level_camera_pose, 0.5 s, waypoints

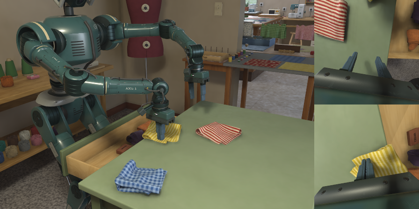R 7 545 1082, 2 100 1, -75 0 66, 2. L 179 459 1309, 7 99 -9, -67 11 73, 54. Base. Camera 1362, -1 35 94, 100 2 0
R502636521502600501425500566002 L545615577507599491433511573054 B500500500

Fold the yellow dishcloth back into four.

R503636520501600501426500567006
